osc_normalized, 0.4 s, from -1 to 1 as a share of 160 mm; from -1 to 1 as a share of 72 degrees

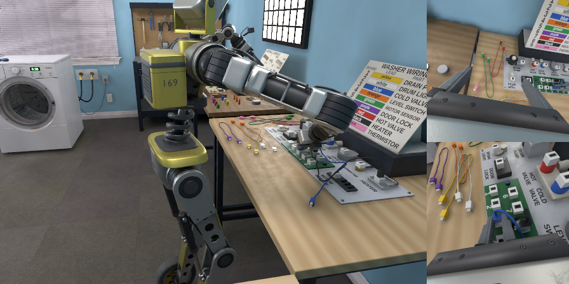R 448 -99 48, 15 71 -69, 98 -20 0, 17. L 482 336 313, 68 -21 -70, -30 -95 0, 110. Base. Camera -287 -957 515, 35 85 -39, 92 -38 0

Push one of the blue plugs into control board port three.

[0.000, 0.001, 0.022, 0.002, -0.001, 0.000, 1.00, 0.000, 0.000, 0.000, 0.000, 0.000, 0.000, -1.00, 0.000, 0.000, 0.000]
